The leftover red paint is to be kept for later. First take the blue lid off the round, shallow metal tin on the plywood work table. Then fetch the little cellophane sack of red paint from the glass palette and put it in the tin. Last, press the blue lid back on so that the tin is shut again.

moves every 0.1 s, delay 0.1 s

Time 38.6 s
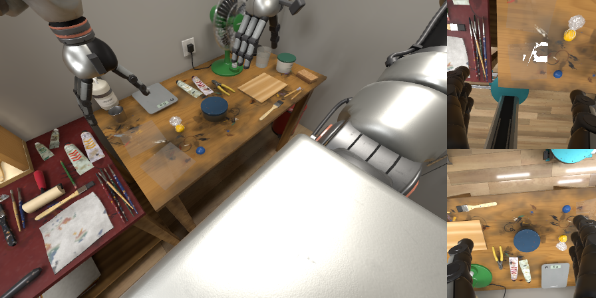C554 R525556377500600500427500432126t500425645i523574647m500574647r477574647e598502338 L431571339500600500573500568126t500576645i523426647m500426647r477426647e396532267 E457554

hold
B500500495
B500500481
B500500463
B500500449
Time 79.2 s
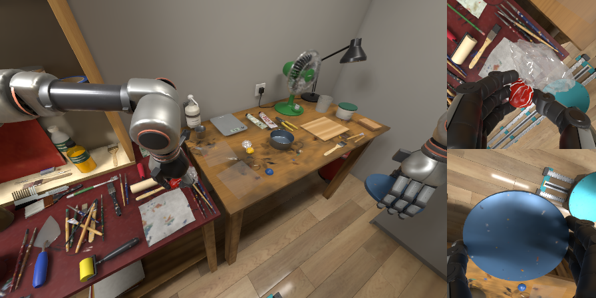C541 R620601320499600500438500422126t500419642i523562647m500565647r477561647e654553245 L466596327491597524591518462018t500518645i523487646m500482647r477488646e384530309 E500541

B529450483
B528453485
B527456486
B526459486
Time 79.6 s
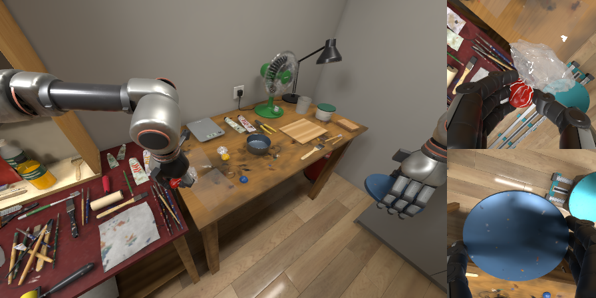C541 R620601320499600500438500422126t500419642i523562647m500565647r477561647e657553246 L466596327491597524591518462018t500518645i523487646m500482647r477488646e388530312 E500541

B525462487
B523466489
B520470490
B518473491
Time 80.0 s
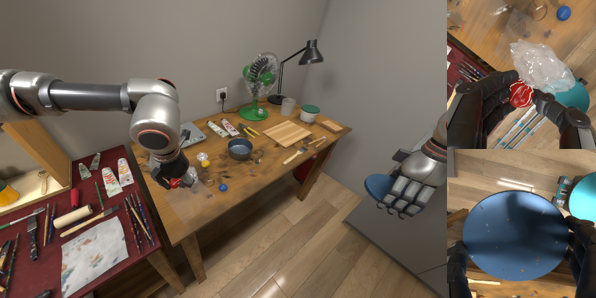C541 R620601320499600500438500422126t500419642i523562647m500565647r477561647e655553245 L465596327491597524591518462018t500518645i523487646m500482647r477488646e386530310 E500541

B516477492
B514481493
B512485494
B507490496
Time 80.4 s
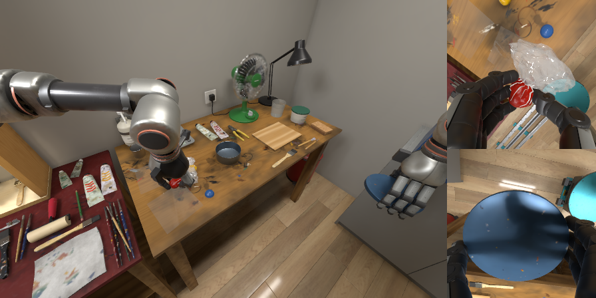C541 R620601320499600500438500422126t500419642i523562647m500565647r477561647e656553246 L465596327491597524591518462018t500518645i523487646m500482647r477488646e387530311 E500541

B502496497
hold
hold
hold
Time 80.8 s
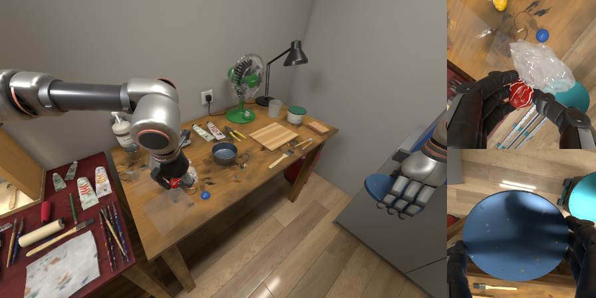C540 R620601320499600500438500422126t500419642i523562647m500565647r477561647e657553247 L465596327491597524591518462018t500518645i523487646m500482647r477488646e388530312 E500541

hold
hold
hold
hold
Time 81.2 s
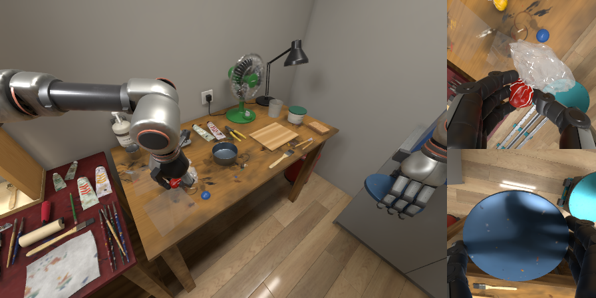C541 R620601320500600500437500422126t500419642i523562647m500565647r477561647e657553246 L465596327491597524591518462018t500518645i523487646m500482647r477488646e388530312 E500541

hold
hold
hold
hold
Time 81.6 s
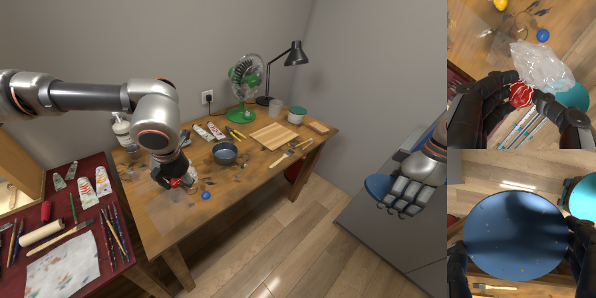C541 R620601320500600500437500422126t500419642i523562647m500565647r477561647e657553246 L466596327491597524591518462018t500518645i523487646m500482647r477488646e388530312 E500541

Rt500526508i500489501m500480503 L505503511500501500500
L510507524500502500500
L514510534500503500500
L517512541500504500500
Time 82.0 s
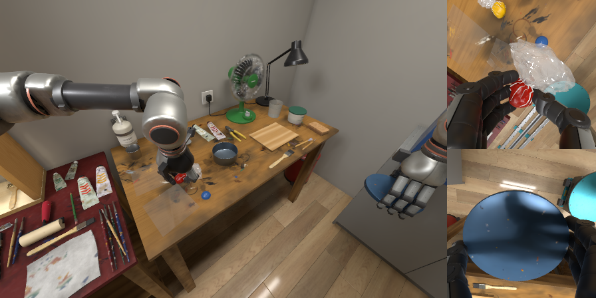C540 R620601320500600500437500422126t500419642i523562647m500565647r477561647e658553246 L469598334492597524590518460018t500518645i523487646m500482647r477488646e391532314 E500541

L518513543501504500500
L518513543501504500500
L518513544501505499500
L519513544501505499500e525509511
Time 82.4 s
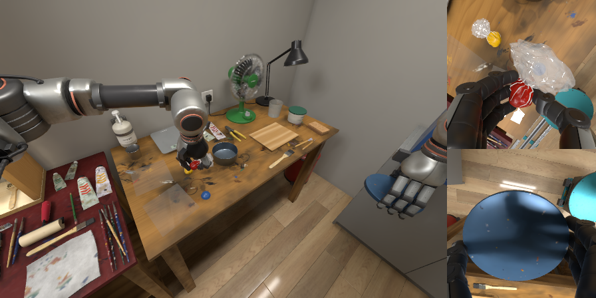C541 R620601320500600500437500422126t500419642i523562647m500565647r477561647e657553246 L477604353493597524587518454018t500518645i523487646m500482647r477488646e400537319 E500541

L519513544501504499500
L519512544501504499500
L519513544502504500500
L518513544502504500500
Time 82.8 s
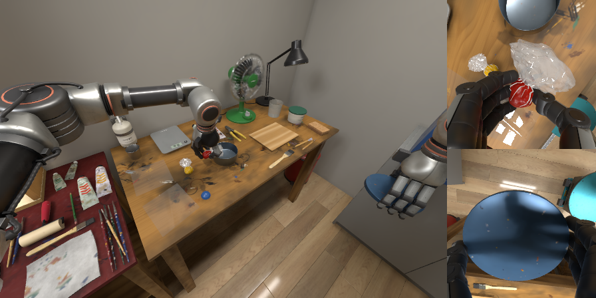C541 R620601320500600500437500422126t500419642i523562647m500565647r477561647e657553246 L485610373495597524584517449018t500518644i523487646m500482647r477488646e411542324 E500541

L519513544501504499500
L519512544501504499500
L519513544502505500500
L518515543502505500500
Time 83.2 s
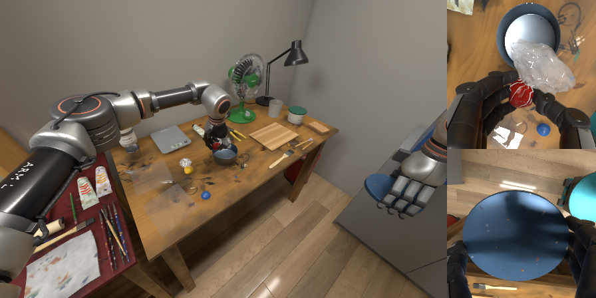C541 R620601320500600500437500422126t500419642i523562647m500565647r477561647e657553246 L493616392496597524581517444018t500518644i523487646m500482647r477488646e428549328 E500541

L515521536
L512527527502502499500
L507528515502502500500
L503526506
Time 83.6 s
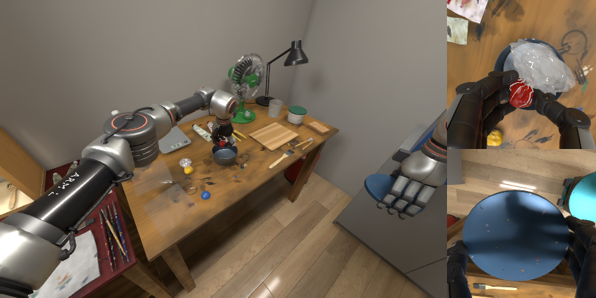C541 R620601320500600500437500422126t500419642i523562647m500565647r477561647e657553246 L499626406498597524578517440018t500518644i523487646m500482647r477488646e448559327 E500541

L501521502
L500517501
L500515501
L500515500
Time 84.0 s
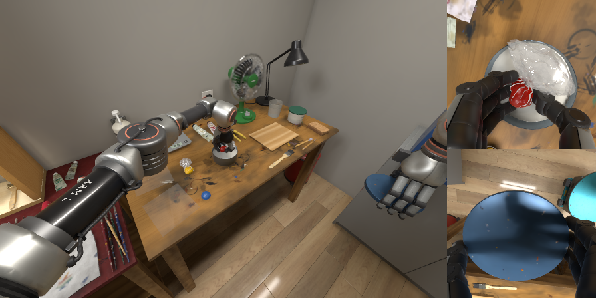C541 R620601320500600500438500422126t500419642i523562647m500565647r477561647e657553246 L500635407498597526578518440017t500518644i523487646m500482647r477488646e453565326 E500541

L500515500
L500513500
L500508500
L500503500
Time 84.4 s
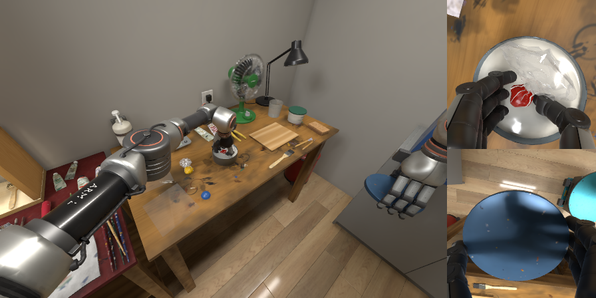C541 R620601320500600500437500422126t500419642i523562647m500565647r477561647e657553246 L500641407498597526578518440017t500517644i523487646m500483647r477488646e455569325 E500541

hold
hold
hold
Lt500500499i500497500m500501499r500497500
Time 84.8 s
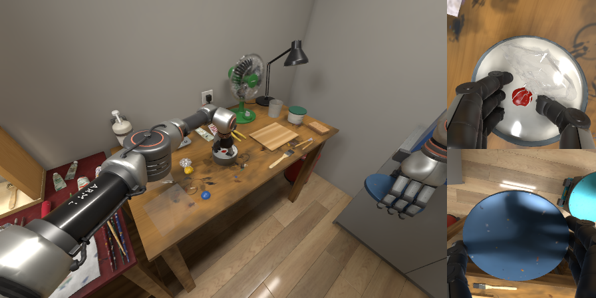C541 R620601320500600500437500422126t500419642i523562647m500565647r477561647e657553246 L500641407498597526578518440016t500517644i523487646m500483647r477488646e455569325 E500541

Lt500506500i500490500m500494499r500490500
Lt500511501i500487501m500490500r500485501
Lt500511501i500488501m500490500r500486500
Lr500491500
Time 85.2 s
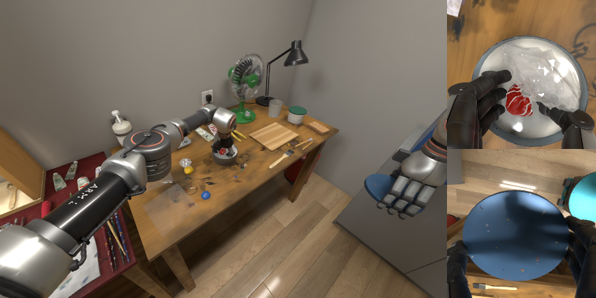C541 R620601320500600500437500422126t500419642i523562647m500565647r477561647e657553246 L500641407498597526578518440029t500523645i523478646m500477647r477479647e455569325 E500541

Lm500497500r500493500
Lt500502500r500495500
L499498500r500495500
L499489501
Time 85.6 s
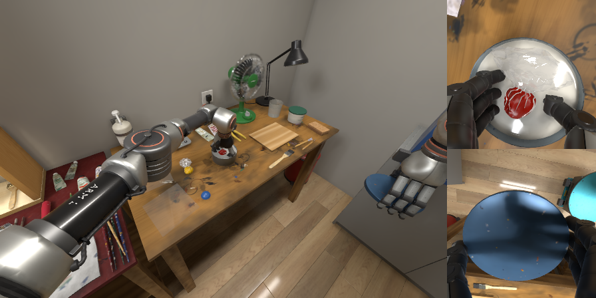C541 R620601320500600500437500422126t500419642i523562647m500565647r477561647e657553246 L500641407498597526578518440039t500529645i523473647m500472647r477474646e455569325 E500541

L499479501
L501474500500500499500
L503471501t500502500i500497500m500498500
L503471501
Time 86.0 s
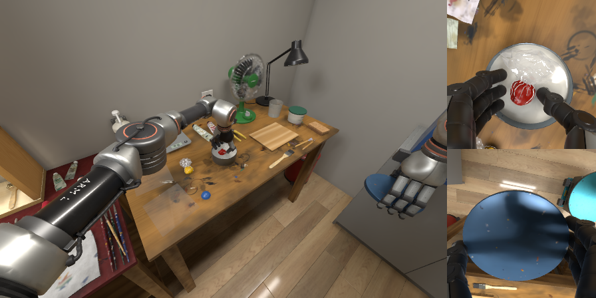C541 R620601320500600500438500422126t500419642i523562647m500565647r477561647e657553246 L500632408498597526578518440039t500529645i523473647m500472647r477470646e453564326 E500541

L504471501t500503500m500497500
L504472501t500508500i500493500m500493500r500494500
L504474502t500513500i500488500m500488500r500488500
L502484501t500512500i500488500m500488500r500488500
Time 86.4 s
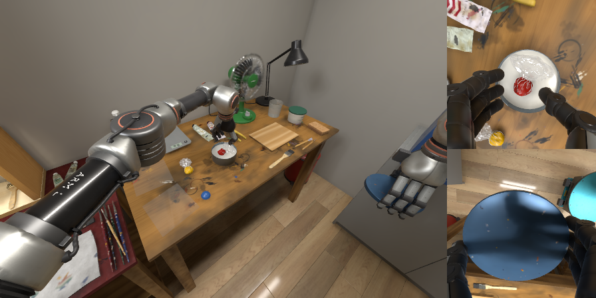C541 R620601320500600500437500422126t500419642i523562647m500565647r477561647e657553246 L501619408498597526578517440048t500534645i523468647m500467647r477467646e453558326 E500541

Lt500509500
hold
hold
hold
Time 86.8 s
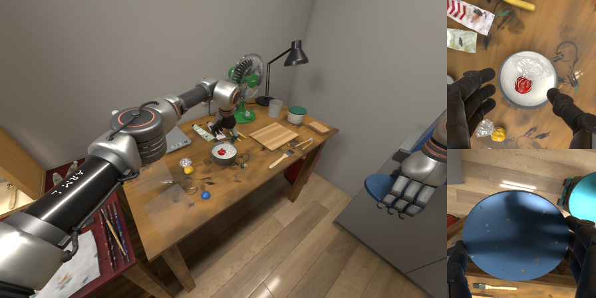C541 R620601320500600500438500422126t500419642i523562647m500565647r477561647e657553246 L502616408498597526578517440068t500544645i523458647m500458647r477457646e454556326 E500541

hold
hold
hold
hold
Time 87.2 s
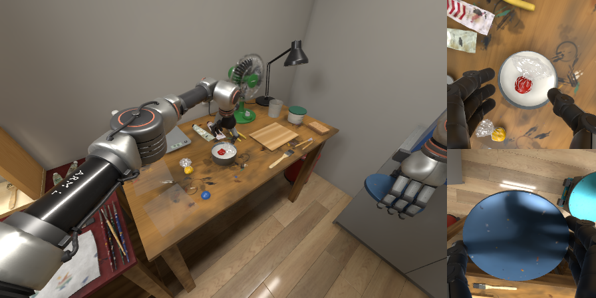C541 R620601320500600500437500422126t500419642i523562647m500565647r477561647e657553246 L502616408498597526578517440069t500544645i523458647m500457647r477457646e454556326 E500541

hold
hold
hold
hold
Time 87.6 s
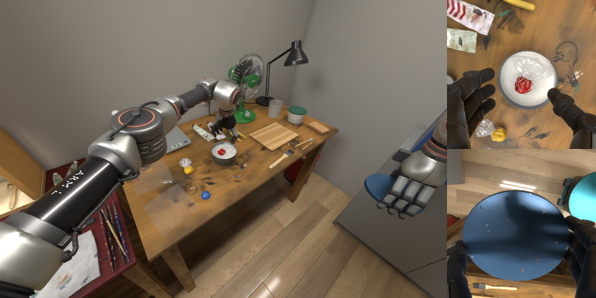C541 R620601320500600500437500422126t500419642i523562647m500565647r477561647e657553246 L502616408498597526578517440069t500544645i523458647m500457647r477457646e454556326 E500541

B500500501
B500500511
B500500528
B500500544
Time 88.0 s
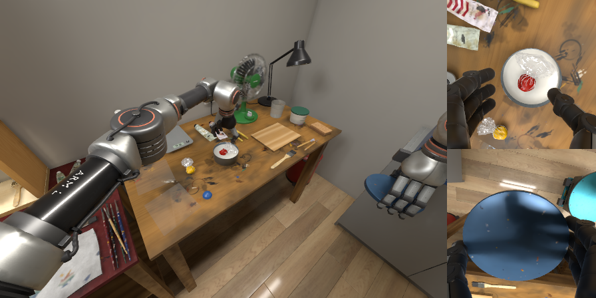C540 R620601320499600500437500422126t500419642i523562647m500565647r477561647e657553246 L502616408498597526578518440069t500544645i523458647m500457647r477457646e454556326 E500541

B500500553
B500500554
B500500547
B500500532
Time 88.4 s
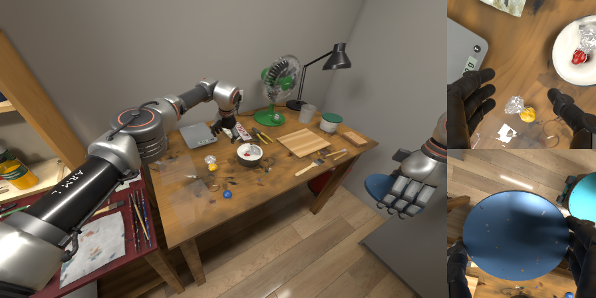C541 R620601320500600500438500422126t500419642i523562647m500565647r477561647e658553243 L502616408499597526578517440069t500544645i523457647m500457647r477457646e457556326 E500541

B500500513
hold
hold
B500500501
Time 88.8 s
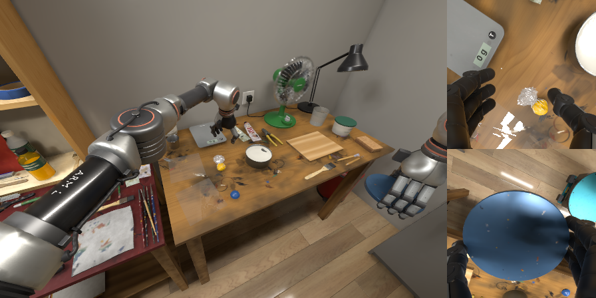C541 R620601320500600500437500422126t500419642i523562647m500565647r477561647e657553247 L502616408499597526578517440069t500544645i523457647m500457647r477457646e454556326 E500541

hold
hold
hold
hold
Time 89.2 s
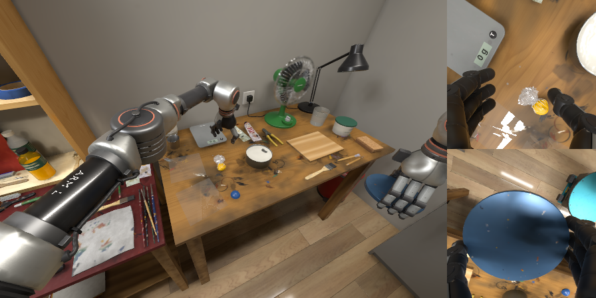C541 R620601320500600500437500422126t500419642i523562647m500565647r477561647e658553246 L502616408498597526578517440069t500544645i523457647m500457647r477457646e455556326 E500541

hold
hold
hold
hold
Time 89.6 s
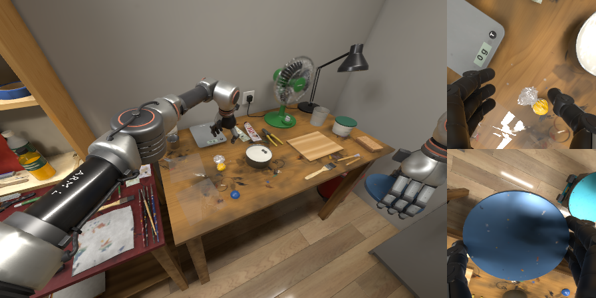C541 R620601320500600500438500422126t500419642i523562647m500565647r477561647e657553246 L502616408498597526578517440069t500544645i523457647m500457647r477457646e454556326 E500541

hold
hold
hold
hold
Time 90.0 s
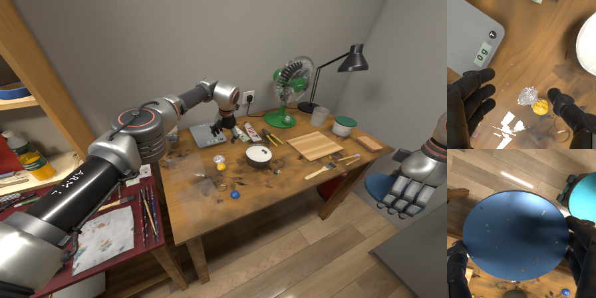C541 R620601320500600500437500422126t500419642i523562647m500565647r477561647e657553246 L502616408498597526578517440069t500544645i523457647m500457647r477457646e454556326 E500541

hold
hold
hold
hold
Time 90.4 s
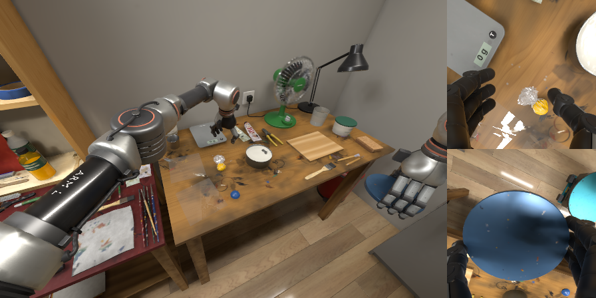C541 R620601320500600500437500422126t500419642i523562647m500565647r477561647e657553246 L502616408498597526578517440069t500544645i523457647m500457647r477457646e454556326 E500541

hold
hold
hold
hold
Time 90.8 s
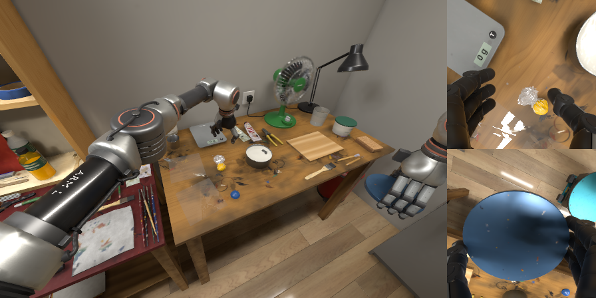C541 R620601320500600500437500422126t500419642i523562647m500565647r477561647e657553246 L502616408498597526578517440069t500544645i523457647m500457647r477457646e454556326 E500541

hold
hold
hold
hold
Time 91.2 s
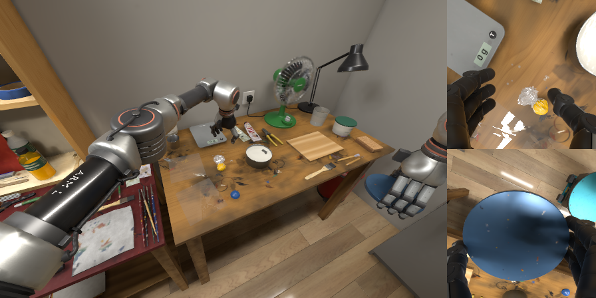C541 R620601320500600500437500422126t500419642i523562647m500565647r477561647e657553246 L502616408498597526578517440069t500544645i523457647m500457647r477457646e454556326 E500541

hold
hold
Rt500527508i500488502r500488501
hold
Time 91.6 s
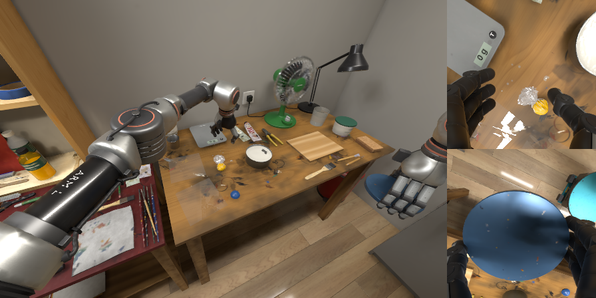C541 R620601320500600500437500422126t500419642i523562647m500565647r477561647e657553246 L502616408498597526578517440069t500544645i523457647m500457647r477457646e454556326 E500541

hold
hold
hold
hold
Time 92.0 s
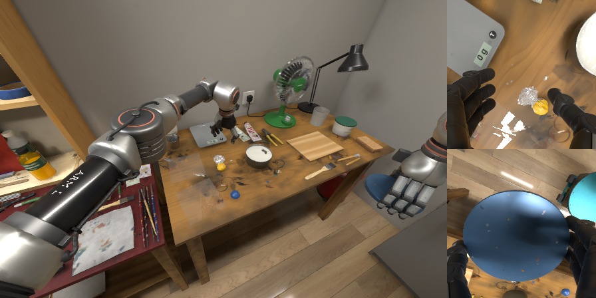C541 R620601320500600500437500422126t500420642i523563647m500565647r477562647e657553246 L502616408498597526578517440069t500544645i523457647m500457647r477457646e454556326 E500541

hold
hold
hold
hold
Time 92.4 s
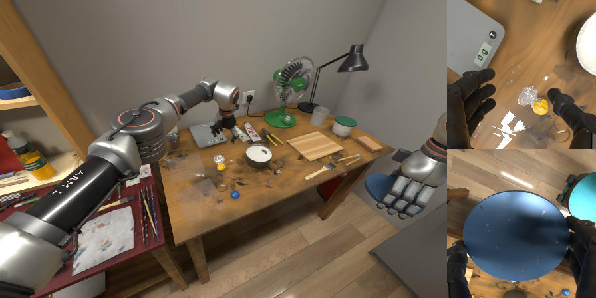C541 R620601320500600500437500422126t500420642i523563647m500565647r477562647e657553246 L502616408498597526578517440069t500544645i523457647m500457647r477457646e454556326 E500541

hold
hold
hold
hold
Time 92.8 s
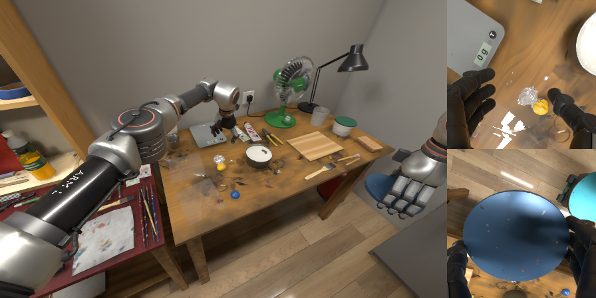C541 R620601320500600500437500422126t500420642i523563647m500565647r477562647e657553246 L502616408498597526578517440069t500544645i523457647m500457647r477457646e454556326 E500541

hold
hold
hold
hold
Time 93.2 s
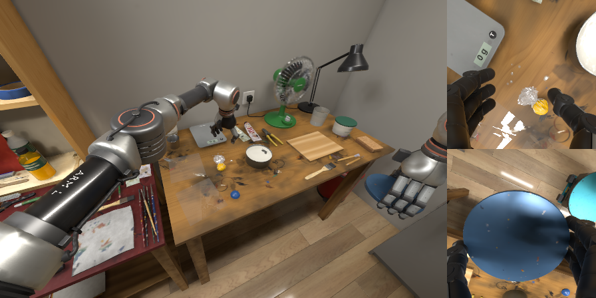C541 R620601320500600500437500422126t500420642i523563647m500565647r477562647e657553246 L502616408498597526578517440069t500544645i523457647m500457647r477457646e454556326 E500541

hold
hold
hold
hold
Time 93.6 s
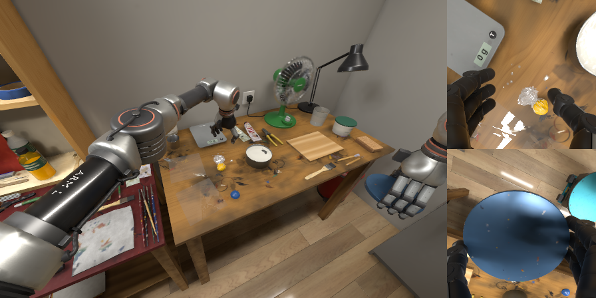C541 R620601320500600500437500422126t500420642i523563647m500565647r477562647e657553246 L502616408498597526578517440069t500544645i523457647m500457647r477457646e454556326 E500541

hold
hold
hold
hold
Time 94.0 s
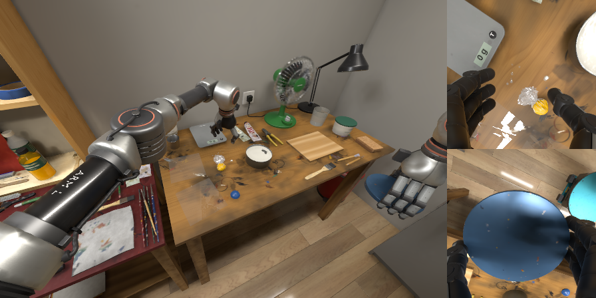C541 R620601320500600500437500422126t500420642i523563647m500565647r477562647e657553246 L502616408498597526578517440069t500544645i523457647m500457647r477457646e454556326 E500541

hold
hold
hold
hold
